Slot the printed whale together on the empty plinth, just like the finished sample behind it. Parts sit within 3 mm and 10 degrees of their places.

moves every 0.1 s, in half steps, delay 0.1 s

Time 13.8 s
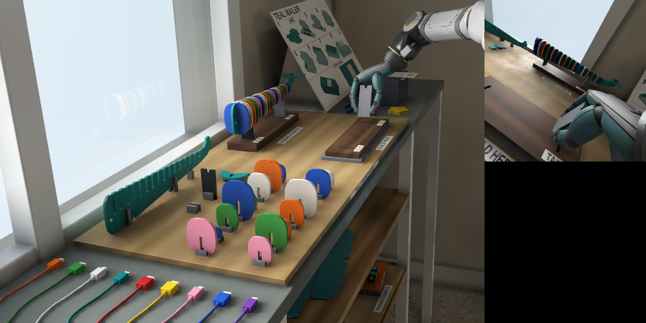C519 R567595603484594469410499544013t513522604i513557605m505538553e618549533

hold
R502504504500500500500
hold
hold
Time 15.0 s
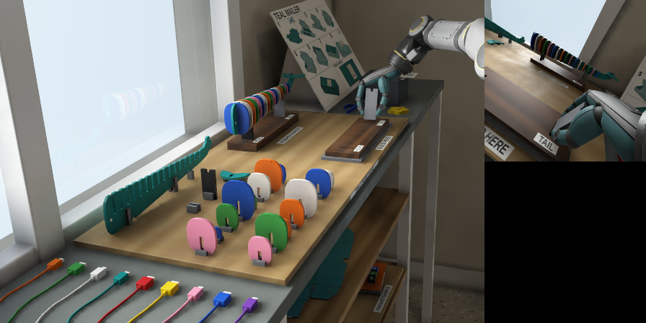C519 R570598606484593468410499544013t513522604i513557605m505538553e617557535

hold
R498502496
R499506494
R499508494
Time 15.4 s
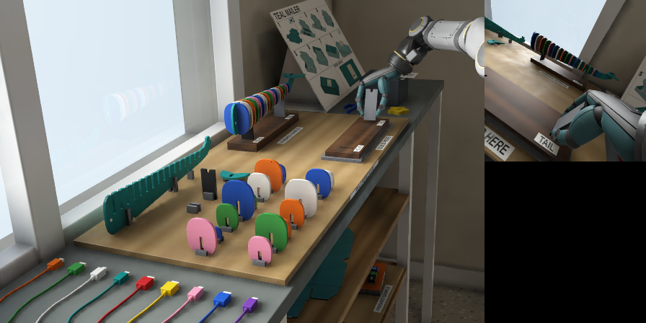C519 R570598606484593468410499544013t513522604i513557605m505538553e617557535

R501508498
R500506503
R502504507
R501502506504500498500
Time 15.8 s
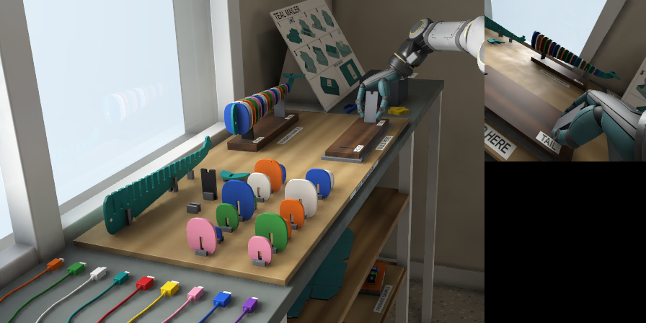C519 R570599606484593468410499544013t513522604i513557605m505538553e618555535

R500502500508500496500
R498500496512500494500
R498500496516500492500
R496500495517500490500
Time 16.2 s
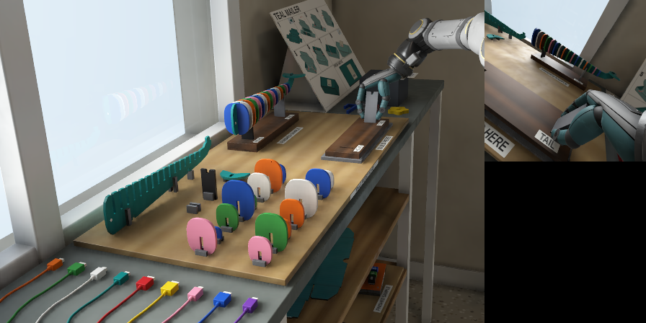C519 R570600606486595472410499544013t513522604i513557605m505538553e618553534

R496502495517500490500
R498502493517500490500
R498502493517500490500
R498502493516500492500
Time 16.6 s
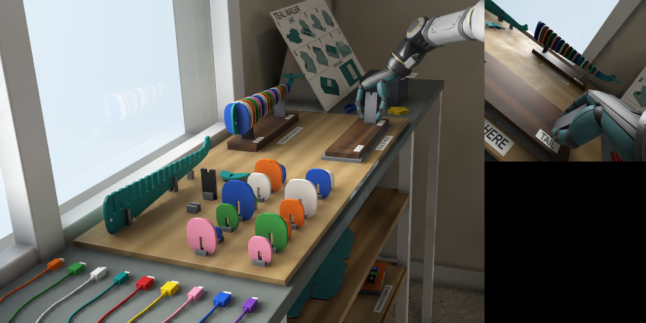C519 R570600606490598482410499544013t513522604i513557605m505538553e620544531

R496502495515500494500
R496502495512500494500
R498502496509500494500
R498502496508500496500
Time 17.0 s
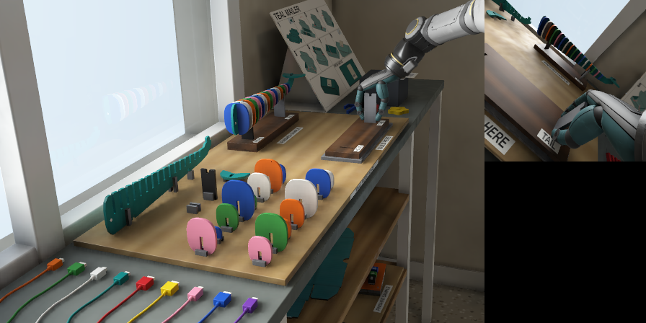C519 R570600605494599490410499544013t513522604i513557605m505538553e620538528

hold
hold
hold
hold
